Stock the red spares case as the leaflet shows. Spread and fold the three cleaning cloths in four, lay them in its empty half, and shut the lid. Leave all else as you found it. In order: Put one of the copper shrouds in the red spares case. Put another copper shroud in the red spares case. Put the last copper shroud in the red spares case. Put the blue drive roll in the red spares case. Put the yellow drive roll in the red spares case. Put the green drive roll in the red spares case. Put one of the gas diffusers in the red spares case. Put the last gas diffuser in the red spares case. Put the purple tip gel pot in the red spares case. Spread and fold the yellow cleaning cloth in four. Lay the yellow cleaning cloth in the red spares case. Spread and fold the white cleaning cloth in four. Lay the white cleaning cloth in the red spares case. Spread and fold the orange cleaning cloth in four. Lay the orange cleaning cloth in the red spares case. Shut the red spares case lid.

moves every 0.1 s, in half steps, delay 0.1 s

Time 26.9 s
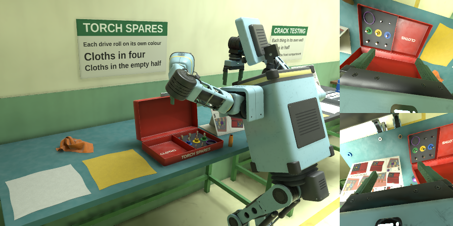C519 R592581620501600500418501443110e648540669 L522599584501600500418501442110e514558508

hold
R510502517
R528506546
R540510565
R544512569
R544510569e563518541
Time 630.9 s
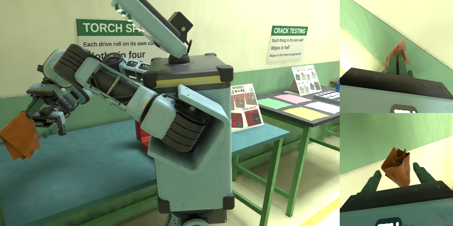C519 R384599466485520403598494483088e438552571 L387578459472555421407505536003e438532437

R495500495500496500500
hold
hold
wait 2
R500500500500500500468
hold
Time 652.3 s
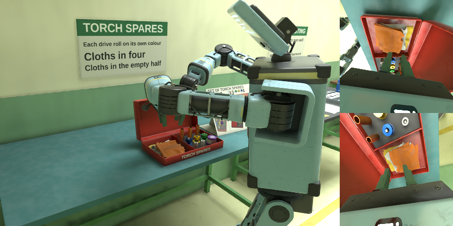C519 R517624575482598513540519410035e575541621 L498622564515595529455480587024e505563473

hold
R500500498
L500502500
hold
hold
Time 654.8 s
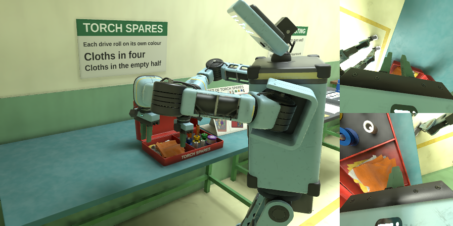C519 R524650558503600495548494413000e565560614 L481620510500600500430500571024e502552437

hold
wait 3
R500500502 L498500502
hold
hold
hold
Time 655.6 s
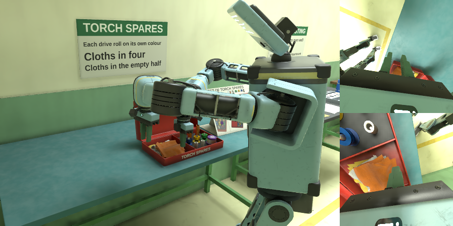C519 R524650558503600495548494413000e565560615 L481620510500600500429501571024e502552438

R500514500
R498526500
R500532500498498498500e495516495
R500530502
R500532502
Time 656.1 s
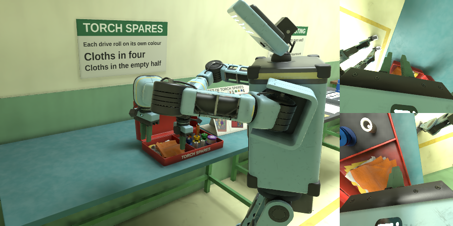C519 R524654558504600494549493413000e565563614 L481620510500600500429501571024e502552438

R500530500
R500518500
hold
hold
hold
R500502500
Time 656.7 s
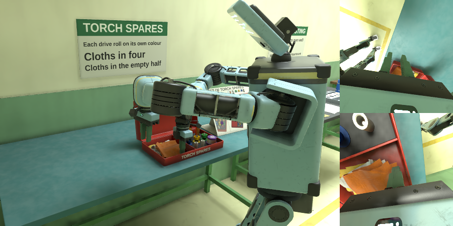C519 R524660558504600494549493413000e564566613 L481620510500600500429500571024e502552438

R500506500
R500508500
R500508500
R500506500
R500508500
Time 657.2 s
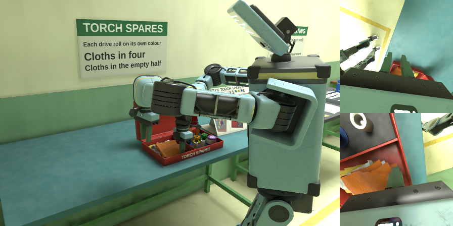C519 R524662558504600494549493413000e564567613 L481620510500600500429501571024e502552438

R500508500
R500508500
R500508500502502500500
R500508500
R500508500
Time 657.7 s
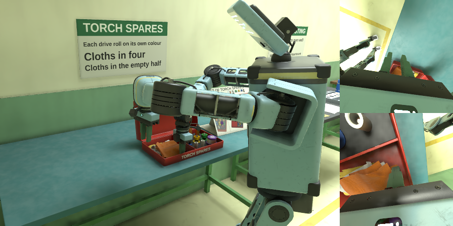C519 R524664558504600495548493413000e564568612 L481620510500600500429501571024e502552438

R500508500
R500500500
hold
hold
hold
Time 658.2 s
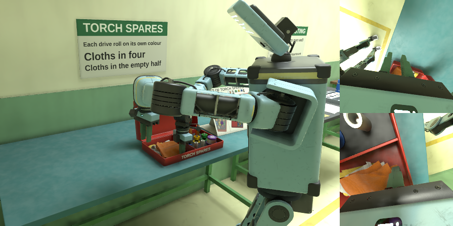C519 R524664558504600495548493413000e564569612 L481620510500600500429501571024e502552438

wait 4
R500502500
hold
hold
R502504502
R505504503
R507502507
R507504509
R505504509
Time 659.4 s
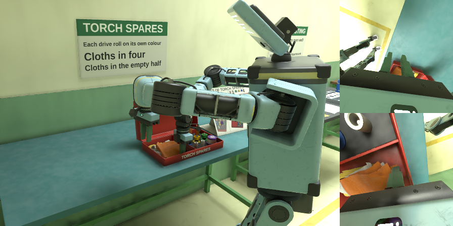C519 R525664559504600495548493413000e564569613 L481620510500600500429501571024e502552438

R505502509
R505504509
R505504509
R505502509
R505504509
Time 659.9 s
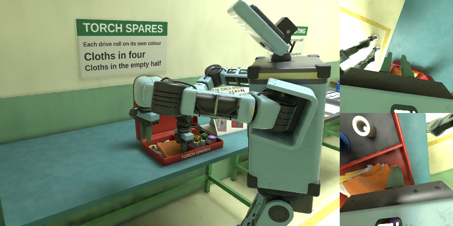C519 R526664561504600495548493413000e565568614 L481620510500600500429501571024e502552438

R505504509
R505504509
R505504507
hold
hold
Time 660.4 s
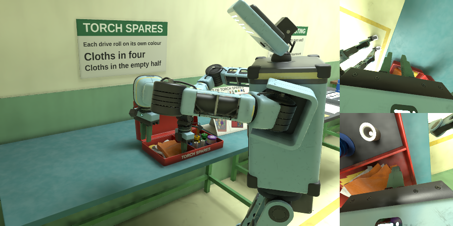C519 R527664563504600495548493413000e567568616 L481620510500600500429500571024e502552438

R500494500
R502484500500498498500
R503470495
R503456492
R501448494
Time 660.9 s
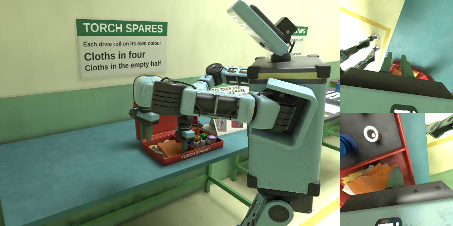C519 R527661563505600494549493413000e567566616 L481620510500600500429501571024e502552438

R500448500
R501450504
R499450504500502500500
R497448508502510502500
R496446513504520501500
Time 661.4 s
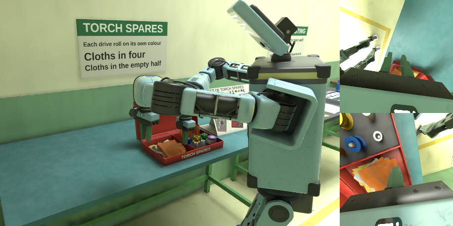C519 R527647562504600494548493413000e569558619 L481620510500600500429500571024e502552438

R496446515504524501500e511458507
R496448515505524503500
R496448515505526503500
R496446517504526501500
R497446521504530499500
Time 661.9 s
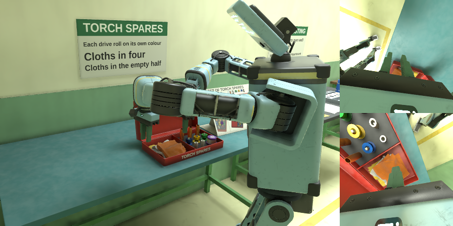C519 R526632566501600498529498404000e573548621 L481620510500600500429501571024e502552438

R497444523502534500500
R495442525500536500500
R497446525500534500500
R498468514500522500500
R499490504
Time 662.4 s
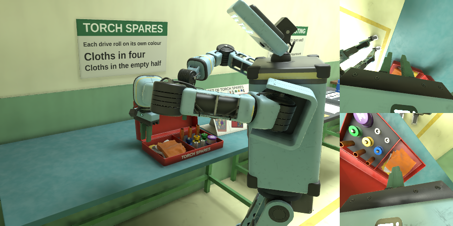C519 R525617572500600500498500400000e578540624 L481620510500600500429500571024e502552438

hold
hold
R496476513500512500540e508482499
R491454523500526500540
R488442530500532500540
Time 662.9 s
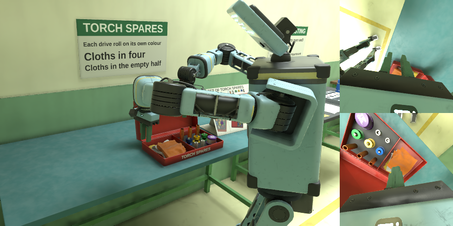C519 R525615573500600500494500400000e579539624 L481620510500600500429501571024e502552438

R490446530500530500540
R488446528500530500540
R488448530500530500540
R485454536500530498540
R482460543498532498532
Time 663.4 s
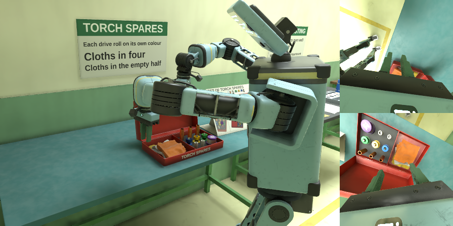C519 R521599582500600500463500407078e584533625 L481620510500600500429501571024e502552438

R480466545497532496500e508486497
R480466547499530496500
R480464547500530498500
R478470547498530498500
R470478559498530498500
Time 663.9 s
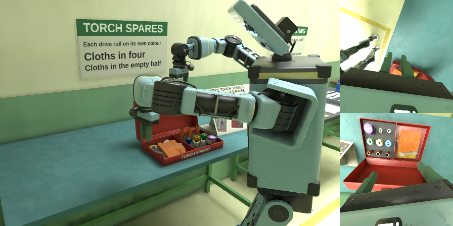C519 R516589594502600498438500422110e586529625 L481620510500600500429501571024e502552438

R463488572497528496500
R460496578497526496500
R464496574498524498500
R478498545498516498500
R492498515500506500500
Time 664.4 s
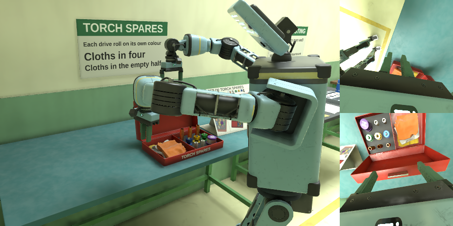C519 R507586613504600495420500440110e581532623 L481620510500600500429501571024e502552438

hold
hold
R495510509498500498492
R488518518495500497500
R485522522494500497500
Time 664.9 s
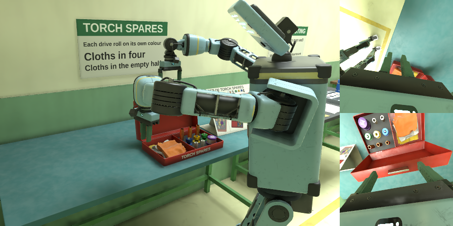C519 R506585615504600494418500442110e580534622 L481620510500600500429500571024e502552438

R485520522494500497500
R487520522495500495500
R489520520495500497500
R491524511496500499500
R495526507498500498500
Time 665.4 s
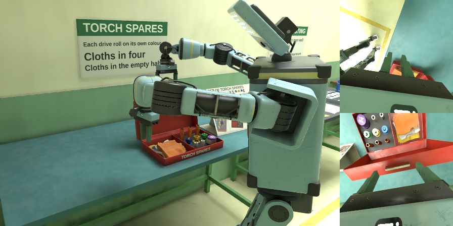C519 R502591621508599489418500443102e574540619 L481620510500600500429500571024e502552438

R498528502498500498500
R498524500498500498500
R500516500
R500506500
hold
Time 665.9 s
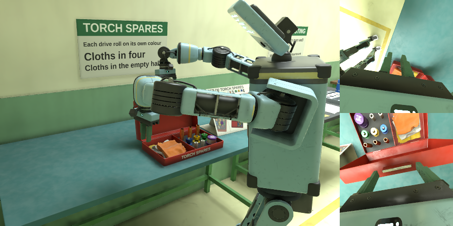C519 R501598622510598486418500443102e572544619 L481620510500600500429501571024e502552438

hold
R500502500
R500504500
R500508500
R500508500
R500508498
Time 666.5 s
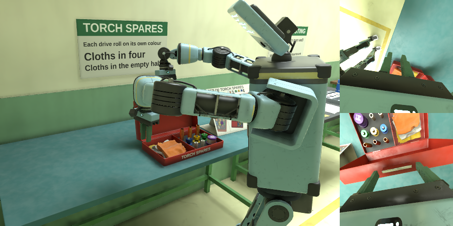C519 R501599622510599486418500443102e572544619 L481620510500600500429501571024e502552438

R500506498
R502508500
R502508500
R502508500
R500508500
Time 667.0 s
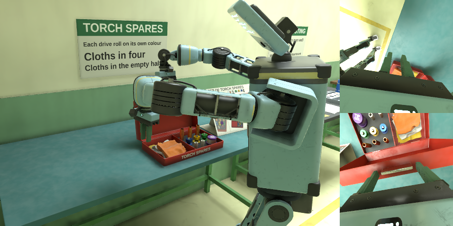C519 R501601621510599486418500443102e572545619 L481620510500600500429501571024e502552438

R500508500
R500508498
R500508498
R500500500
R500498500
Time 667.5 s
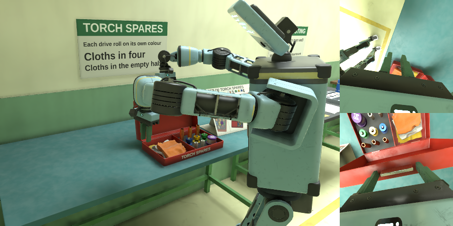C519 R501602621510599486418500443102e572545620 L481620510500600500429500571024e502552438

hold
hold
hold
hold
R500498500500500500494
R502494498
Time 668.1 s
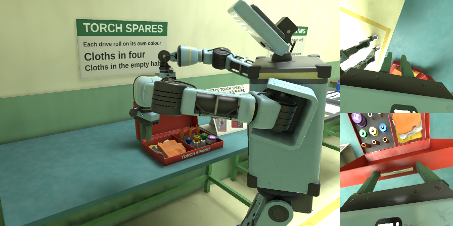C519 R501602621510599486418500443102e572545620 L481620510500600500429500571024e502552438

R503488495
R501492496500500500494
hold
R500500498500500500494
hold
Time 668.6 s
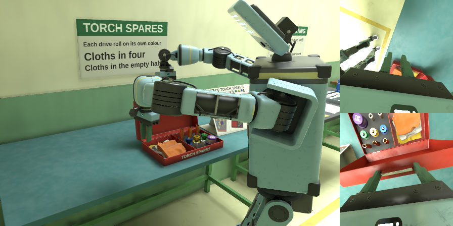C519 R502601621510599486418500443090e573544620 L481620510500600500429500571024e502552438

R500500500500500500494
R500500500
R500500500500500500494
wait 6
R500502500
R500504500
hold
hold
R505502495500500502500
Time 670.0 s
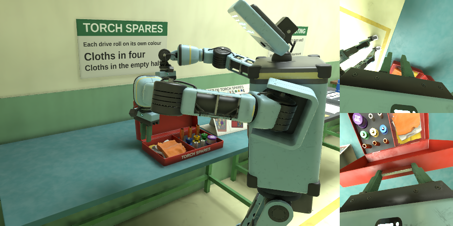C519 R502600620510599486418500443080e573544620 L481620510500600500429500571024e502552438

R509500489502500502500
R514498482503500504500
R517496477505500503500
R521494473507500505500
R522494471507500507500
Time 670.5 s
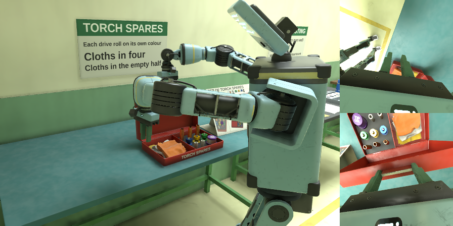C519 R504600618507599490418500443080e577542623 L481620510500600500429501571024e502552438

R524494468507500507500
R526496466507500507500
R527496464507500507500
R527498464509500507500
R526498466509500507500
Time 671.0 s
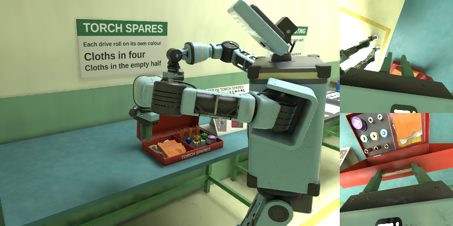C519 R510598608501600499418500443080e584537627 L481620510500600500429501571024e502552438

R526500466507500507500
R526502466507500507500e516480502
R526502466509500507500
R526504466509500507500
R526506466507500507500
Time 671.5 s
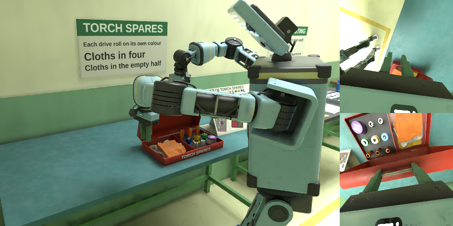C519 R517599599494599508418500443080e588532628 L481620510500600500429500571024e502552438

R526508466507500507500
R526508468509500507500
R526510468509500507500
R524512468509500507500
R524514468509500507500
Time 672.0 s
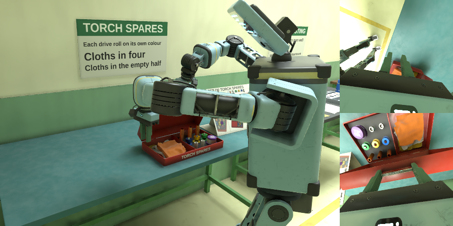C519 R522602591489598516418500443080e589529627 L481620510500600500429501571024e502552438

R524514468509500507500
R522516471507500507500
R521516473507500505500
R517512479505500505500
R514510484505500503500e493490491
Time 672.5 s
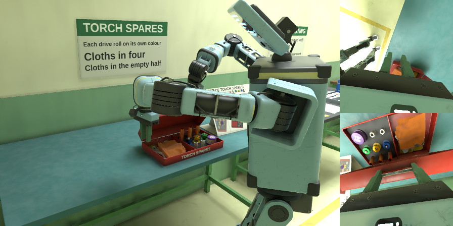C519 R528606584483595525418500443080e586528624 L481620510500600500429501571024e502552438

hold
hold
hold
hold
R505500493503500504500
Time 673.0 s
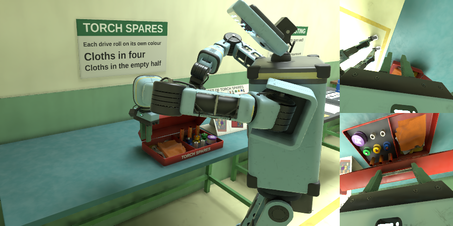C519 R529607581482595527418500443080e585526622 L481620510500600500429500571024e502552438

R510506486505500505500
R513512480505500505500
R517516475507500507500
R519520473507500507500
R519524473507500507500
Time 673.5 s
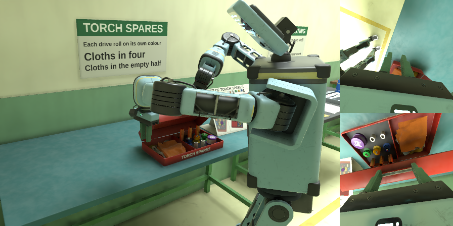C519 R531610578478592532418500443080e581526619 L481620510500600500429501571024e502552438

R519526473509500507500
R519528473509500507500
R517528475509500507500
R515530476509500507500
R515532478509500509500
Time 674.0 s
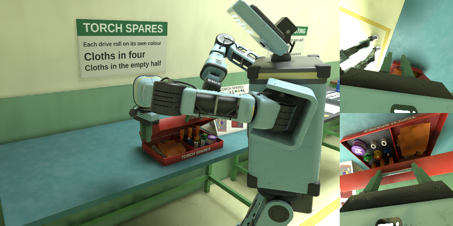C519 R536618571472587541418500443080e572528611 L481620510500600500429501571024e502552438

R513532480509500509500
R511534480507500507500
R512534482507500507500
R510534485507500507500e470522458
R508532485507500507500
